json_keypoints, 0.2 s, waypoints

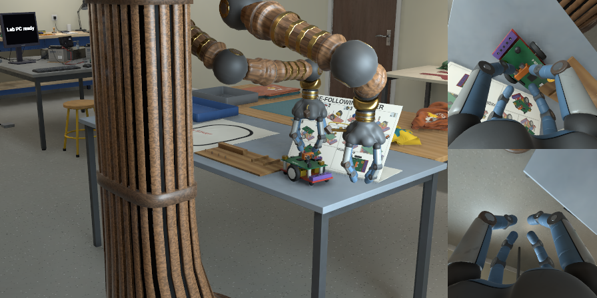R 390 -469 900, 0 0 -100, 99 -17 0, 38, tips 0 -29 179, 29 0 179, 0 29 179, -29 0 179. L 508 -138 909, 0 0 -100, -99 14 0, 56, tips 0 33 179, 34 0 179, 0 -43 179, -34 0 179. Base. Camera -1030 -1512 1467, 61 74 -27, 77 -64 -1
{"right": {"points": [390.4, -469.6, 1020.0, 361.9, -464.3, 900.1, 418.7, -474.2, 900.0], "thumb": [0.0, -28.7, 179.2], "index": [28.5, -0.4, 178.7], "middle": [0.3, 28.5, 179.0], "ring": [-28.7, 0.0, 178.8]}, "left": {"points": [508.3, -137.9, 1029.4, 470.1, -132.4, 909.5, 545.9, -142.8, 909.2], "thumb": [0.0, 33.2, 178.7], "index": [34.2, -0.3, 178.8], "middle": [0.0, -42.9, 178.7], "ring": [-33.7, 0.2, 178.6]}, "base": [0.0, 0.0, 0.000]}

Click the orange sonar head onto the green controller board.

{"right": {"points": [390.5, -469.5, 1020.0, 361.9, -464.2, 900.1, 418.8, -474.1, 900.0], "thumb": [0.0, -28.6, 178.4], "index": [28.9, -0.3, 178.8], "middle": [0.3, 28.4, 179.1], "ring": [-28.8, 0.0, 178.8]}, "left": {"points": [507.8, -137.6, 1027.5, 480.1, -133.6, 907.6, 534.8, -141.1, 907.5], "thumb": [0.0, 21.2, 178.7], "index": [22.2, -0.3, 178.8], "middle": [0.0, -30.9, 178.7], "ring": [-22.7, 0.2, 178.6]}, "base": [0.1, 0.0, 0.000]}
